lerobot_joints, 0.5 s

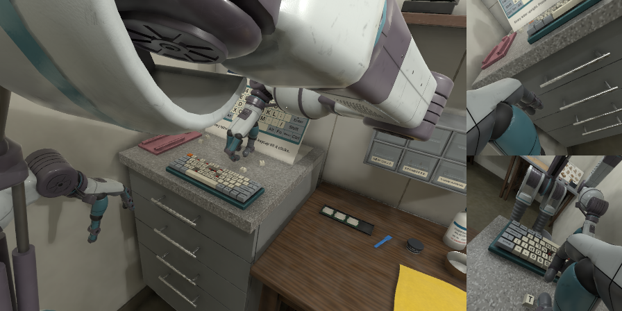R joints 75 33 -82 85 106 -92 -106, 578 -82 919, 1 2 -100, -92 39 0, 9, tips 25 38 133, 26 79 135, 8 55 93. L joints -30 19 -9 137 -5 -60 22, 293 200 783, 2 2 -100, -100 1 -2, 119, tips 22 14 152, 30 -130 154, 6 -130 154. Torso joints 560. Base. Camera -162 -305 1332, 84 28 -47, 35 -93 7
{"right_j1.pos": 74.9, "right_j2.pos": 32.6, "right_j3.pos": -82.2, "right_j4.pos": 85.4, "right_j5.pos": 106.5, "right_j6.pos": -92.1, "right_j7.pos": -106.0, "right_grip.pos": 7, "right_thumb_x.pos": 24.6, "right_thumb_y.pos": 37.8, "right_thumb_z.pos": 133.4, "right_index_x.pos": 26.4, "right_index_y.pos": 79.2, "right_index_z.pos": 135.0, "right_middle_x.pos": 8.4, "right_middle_y.pos": 54.6, "right_middle_z.pos": 92.6, "left_j1.pos": -30.0, "left_j2.pos": 18.9, "left_j3.pos": -8.6, "left_j4.pos": 137.3, "left_j5.pos": -5.4, "left_j6.pos": -60.0, "left_j7.pos": 21.6, "left_grip.pos": 100, "left_thumb_x.pos": 21.5, "left_thumb_y.pos": 13.8, "left_thumb_z.pos": 151.9, "left_index_x.pos": 29.9, "left_index_y.pos": -129.6, "left_index_z.pos": 153.6, "left_middle_x.pos": 5.8, "left_middle_y.pos": -130.1, "left_middle_z.pos": 154.5, "t1.pos": 560.1, "forward.pos": 0.0, "left.pos": 0.0, "turn_left.pos": 0.0}

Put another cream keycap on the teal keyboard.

{"right_j1.pos": 75.3, "right_j2.pos": 31.5, "right_j3.pos": -83.3, "right_j4.pos": 83.8, "right_j5.pos": 105.8, "right_j6.pos": -94.8, "right_j7.pos": -109.8, "right_grip.pos": 7, "right_thumb_x.pos": 24.5, "right_thumb_y.pos": 37.9, "right_thumb_z.pos": 133.4, "right_index_x.pos": 26.4, "right_index_y.pos": 79.3, "right_index_z.pos": 134.9, "right_middle_x.pos": 8.4, "right_middle_y.pos": 54.6, "right_middle_z.pos": 92.5, "left_j1.pos": -30.0, "left_j2.pos": 18.9, "left_j3.pos": -8.6, "left_j4.pos": 137.2, "left_j5.pos": -5.3, "left_j6.pos": -59.9, "left_j7.pos": 21.6, "left_grip.pos": 100, "left_thumb_x.pos": 21.4, "left_thumb_y.pos": 13.5, "left_thumb_z.pos": 151.9, "left_index_x.pos": 29.9, "left_index_y.pos": -129.6, "left_index_z.pos": 153.6, "left_middle_x.pos": 5.8, "left_middle_y.pos": -130.1, "left_middle_z.pos": 154.5, "t1.pos": 560.2, "forward.pos": 0.0, "left.pos": 0.0, "turn_left.pos": 0.0}
